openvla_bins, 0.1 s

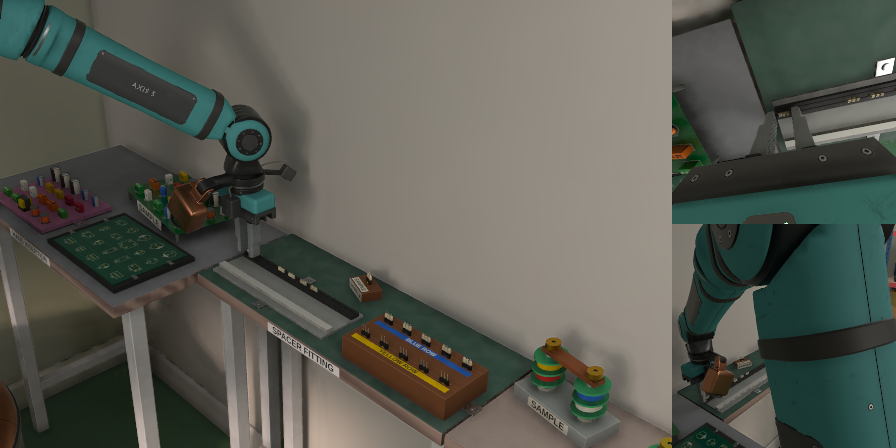R -161 43 1514, -1 89 46, 68 34 -65, 22. Base. Camera 764, 1 -89 -46

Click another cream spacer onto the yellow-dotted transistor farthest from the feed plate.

128 127 128 128 128 128 18 128 128 128
